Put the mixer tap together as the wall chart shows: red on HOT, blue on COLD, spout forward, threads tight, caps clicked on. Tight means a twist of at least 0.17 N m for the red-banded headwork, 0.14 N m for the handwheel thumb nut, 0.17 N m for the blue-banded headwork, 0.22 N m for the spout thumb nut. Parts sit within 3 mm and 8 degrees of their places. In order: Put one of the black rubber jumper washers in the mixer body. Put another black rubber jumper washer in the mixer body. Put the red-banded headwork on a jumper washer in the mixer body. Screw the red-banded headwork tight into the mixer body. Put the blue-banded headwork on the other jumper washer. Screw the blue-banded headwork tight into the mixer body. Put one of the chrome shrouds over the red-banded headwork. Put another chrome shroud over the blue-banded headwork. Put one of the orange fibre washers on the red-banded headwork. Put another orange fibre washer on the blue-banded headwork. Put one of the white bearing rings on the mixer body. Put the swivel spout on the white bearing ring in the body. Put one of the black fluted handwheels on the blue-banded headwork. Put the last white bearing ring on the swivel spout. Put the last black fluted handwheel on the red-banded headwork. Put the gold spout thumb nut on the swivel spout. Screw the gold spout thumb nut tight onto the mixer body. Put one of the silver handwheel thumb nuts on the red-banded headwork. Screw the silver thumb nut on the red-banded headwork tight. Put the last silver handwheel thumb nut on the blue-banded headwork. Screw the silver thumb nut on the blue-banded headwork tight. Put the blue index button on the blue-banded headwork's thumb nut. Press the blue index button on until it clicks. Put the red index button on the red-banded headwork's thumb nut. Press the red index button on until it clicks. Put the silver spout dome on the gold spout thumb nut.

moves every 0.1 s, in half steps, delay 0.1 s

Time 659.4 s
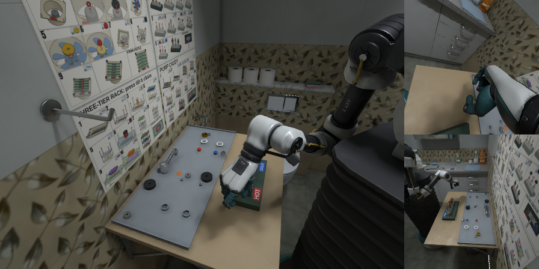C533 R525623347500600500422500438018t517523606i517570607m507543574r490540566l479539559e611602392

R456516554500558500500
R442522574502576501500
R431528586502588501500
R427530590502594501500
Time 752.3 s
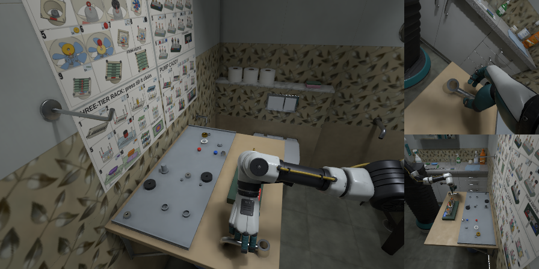C533 R532645331501600499475500403037t515521625i523573625m506573625r490540566l479539560e609592331

hold
hold
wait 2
R503496500
hold
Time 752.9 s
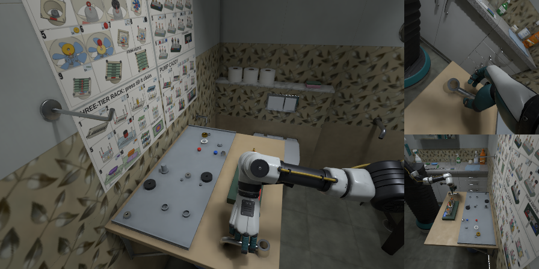C533 R532646331500600500474500403037t515521625i523573626m506573625r490540566l479539560e610593331

hold
hold
R507498500500506500500t500504500i500498500m500499500
R510502503500512500500t501513498i500494499m500494499r500500498l500500498
R510506503500510500500t500506499i500497500m500498500r500501500l500500499
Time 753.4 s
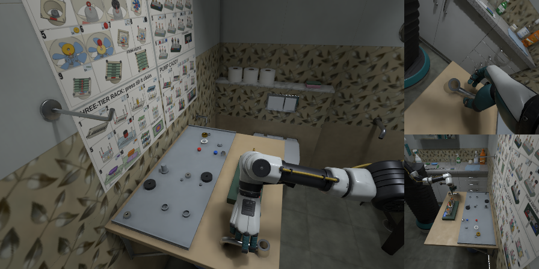C533 R533646332500600500472500404035t515522625i523572625m506572625r490540566l479539560e611593331

R506510499t501514496i500492498m500493498r500501498l500501498
R501518498t500495501i500501501m500501501r500500501l500500501
R500526497
R500522497i500504501
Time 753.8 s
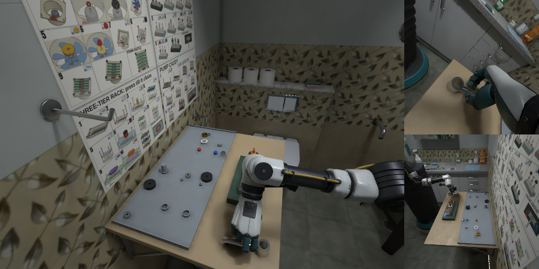C533 R534650332500600500469500405022t516531623i523567625m506568625r490541565l479539559e612594331

R501512498
R504504498
hold
hold
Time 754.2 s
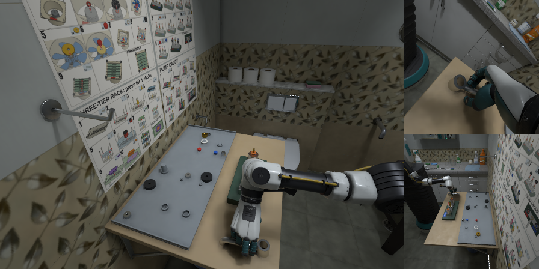C533 R534653332500600500469500405031t515524624i523570625m506570626r490540566l479539559e612594331

hold
Rt500506500i500495500m500495500
hold
Ri500495500m500494500
Rt500505500i500495500m500494500
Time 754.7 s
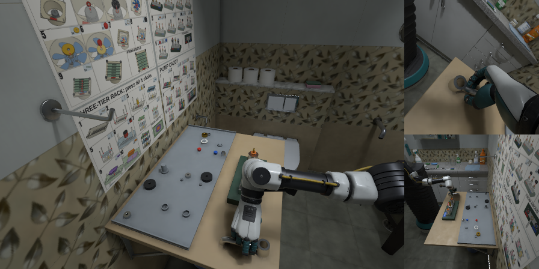C533 R534653332500600500469500405022t515529624i523566626m506566626r490540566l479539559e612594330

Ri500495500m500500499
Rt500504500i500495500
Rt500499500i500494500
Rt500507498i500496499m500494499
